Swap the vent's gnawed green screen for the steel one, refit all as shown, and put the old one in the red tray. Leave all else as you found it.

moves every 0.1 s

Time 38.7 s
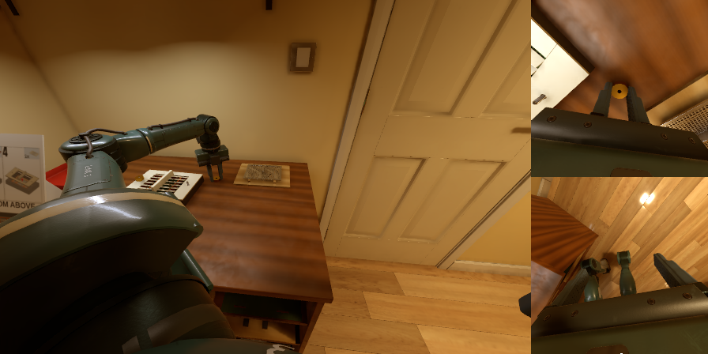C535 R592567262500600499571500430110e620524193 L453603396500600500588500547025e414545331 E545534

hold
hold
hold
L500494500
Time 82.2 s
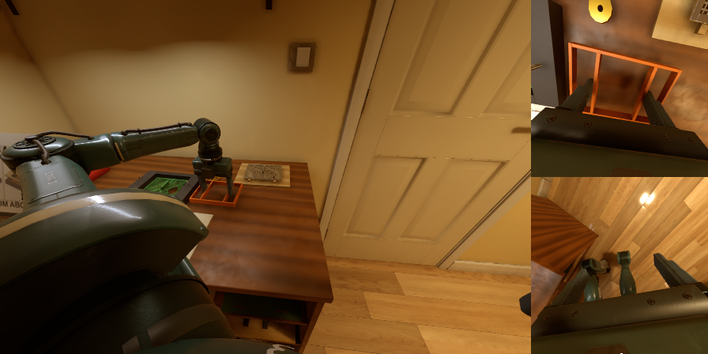C535 R592567263500600499571500430110e620524193 L461601370500600500599500484081e403543320 E545534

L499513500
L499506500
L500502500
hold
hold
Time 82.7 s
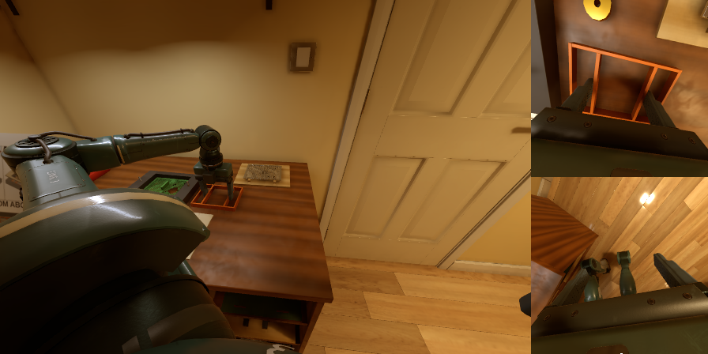C535 R592567263500600499571500430110e620524193 L461604370500600500599500484081e403542320 E545534

L500501500501500500512
hold
hold
hold
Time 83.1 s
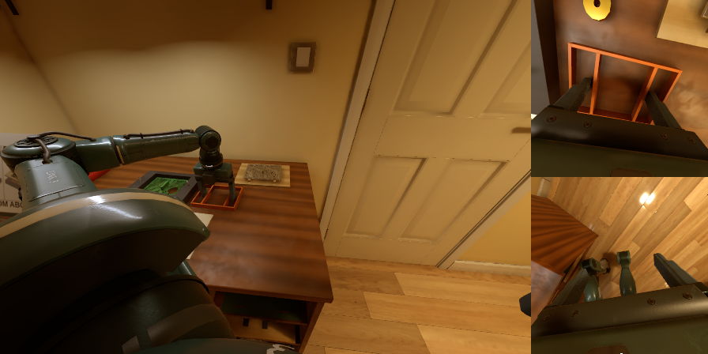C535 R592567262500600499571500430110e620524193 L461604370500600501599500484093e403542320 E545534

L500494500
L500482500
L494470502
L485462504
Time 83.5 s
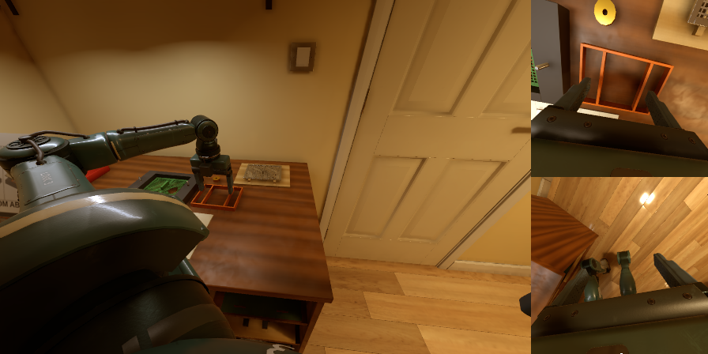C535 R592567263500600499571500430110e620524193 L459595370500600501599500484093e402542319 E545534

L472468507499500500460
L460482509499500500460e490499486
L452494511500500500460e488500482
L450499512500500500460e490500484
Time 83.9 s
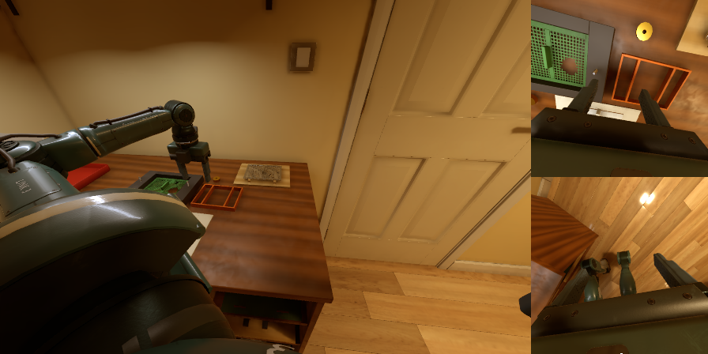C535 R592567263500600499571500430110e620524193 L441588374501600501599499484065e398542313 E545534

L449500512500500501460
L450500512500500501460
L449500512500500500466
L450500512
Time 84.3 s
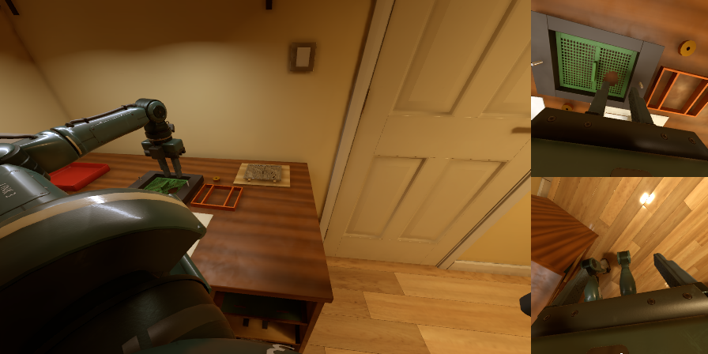C535 R592567263500600499571500430110e620524193 L419588380501600500599499484029e395541308 E545534

L458504510
L474510506
L487511503
L495506502
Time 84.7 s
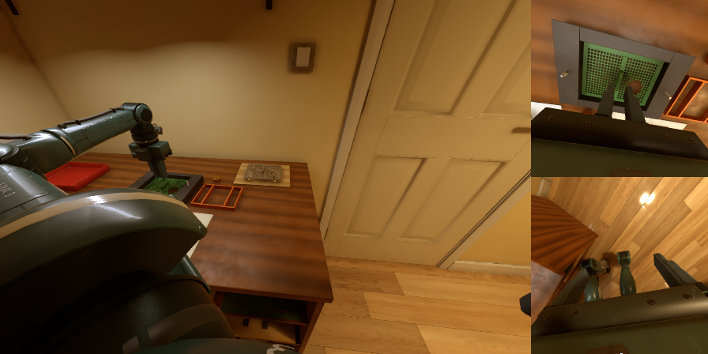C535 R592567262500600499571500430110e620524193 L409591382501600501599499484018e395540307 E545534

hold
hold
L501500500
hold
hold
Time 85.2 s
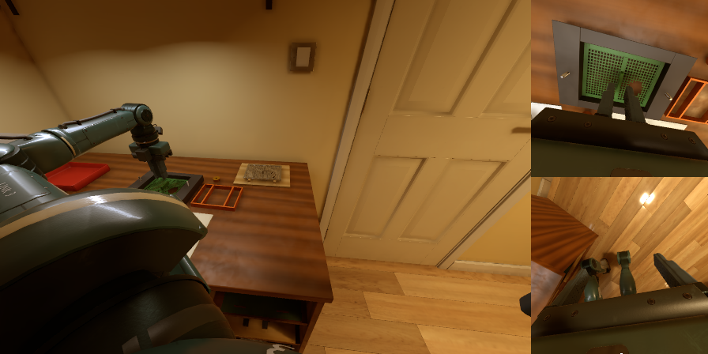C535 R592567262500600499571500430110e620524193 L409592382501600501599499484018e395540308 E545534

L501500500
hold
L501500500
hold
hold
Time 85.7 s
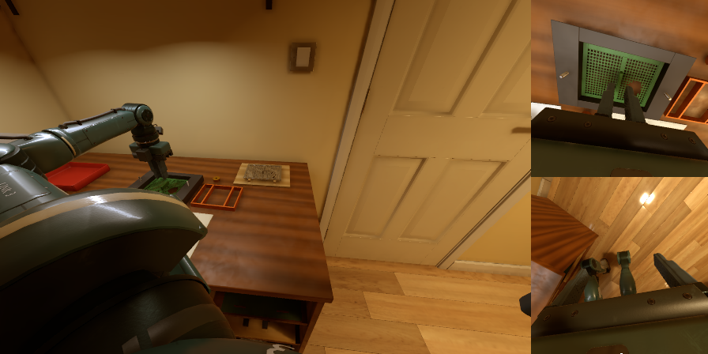C535 R592567263500600499571500430110e620524193 L409592382501600501599500484018e395540308 E545534

L500508500
L500515500
L500517500
L500516499
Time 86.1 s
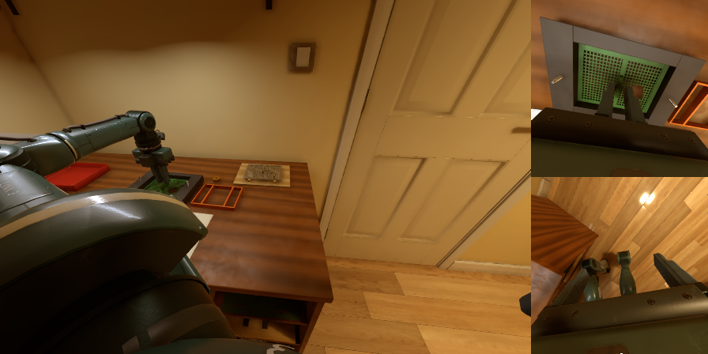C535 R592567263500600499571500430110e620524193 L409598382500600501599500484018e395541308 E545534

L500514499
L500511500
L500506500
L500502500e500503501
